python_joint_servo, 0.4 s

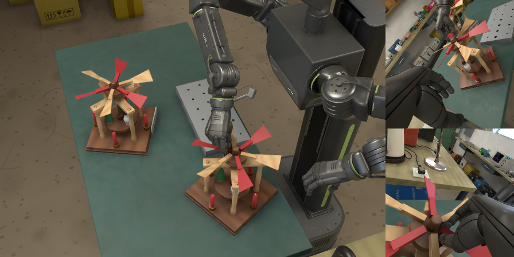R joints 126 0 -113 102 93 -28 66, 396 200 219, -16 20 -97, 67 74 4, 3, tips 12 29 104, 13 51 106, 6 38 53, -8 37 47, -19 35 43. L joints 72 137 -60 128 136 -67 -44, 236 423 262, 0 0 -100, -82 58 0, 36, tips 12 -15 104, 18 -63 105, 3 -64 105, -10 -64 102, -23 -66 92. Torso joints 663. Base. Camera 739 935 1233, -21 -62 -75, -94 33 -1
right.servo_j([2.195, 0.007, -1.973, 1.786, 1.626, -0.486, 1.156])
right.gripper.move(0.003)
right.move_thumb(0.012, 0.029, 0.104)
right.move_index(0.013, 0.051, 0.106)
right.move_middle(0.006, 0.038, 0.053)
right.move_ring(-0.008, 0.037, 0.047)
right.move_little(-0.019, 0.035, 0.043)
left.servo_j([1.258, 2.394, -1.041, 2.236, 2.374, -1.176, -0.761])
left.gripper.move(0.036)
left.move_thumb(0.012, -0.015, 0.104)
left.move_index(0.018, -0.063, 0.105)
left.move_middle(0.003, -0.064, 0.105)
left.move_ring(-0.010, -0.064, 0.102)
left.move_little(-0.023, -0.066, 0.092)
torso.move(0.663)
base.move(0.000, 0.000, 0.000)

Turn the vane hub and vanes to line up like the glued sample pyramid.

right.servo_j([2.206, 0.052, -1.917, 1.768, 1.730, -0.549, 1.042])
right.gripper.move(0.006)
right.move_thumb(0.013, 0.026, 0.104)
right.move_index(0.013, 0.052, 0.106)
right.move_middle(0.006, 0.038, 0.055)
right.move_ring(-0.008, 0.037, 0.048)
right.move_little(-0.019, 0.035, 0.044)
left.move_ring(-0.010, -0.065, 0.102)
